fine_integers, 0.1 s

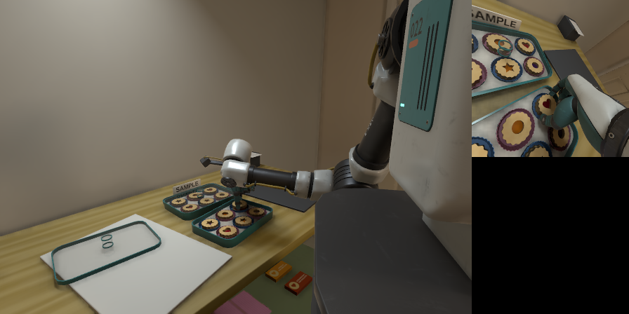R 391 -506 35, 0 0 -100, 16 -99 0, 30, tips 15 16 124, 15 78 125, 6 44 66, -10 42 59, -21 40 53. Base. Camera 158 271 411, 28 -92 -26, -96 -29 -3
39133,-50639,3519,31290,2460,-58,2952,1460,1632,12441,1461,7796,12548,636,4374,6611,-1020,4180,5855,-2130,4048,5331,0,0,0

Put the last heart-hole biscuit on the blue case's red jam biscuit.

39118,-50665,3503,31292,2460,-56,3244,1459,1333,12440,1464,8090,12546,634,4375,6602,-1044,4209,5821,-2083,4041,5329,1,4,2
